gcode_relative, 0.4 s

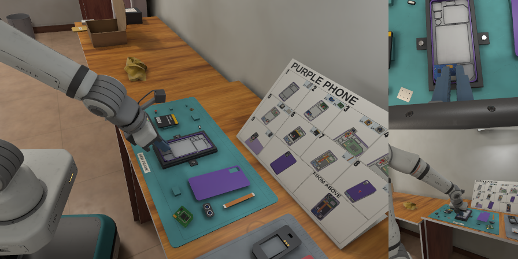R 507 29 42, 51 19 -84, 37 -93 1, 8. Base. Camera 529 -441 513, 9 75 -66, 100 -7 6

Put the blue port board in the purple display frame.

G91 G1 X-0.7 Y-0.2 Z-3.7 A0.0 B0.0 C0.0 S6.6
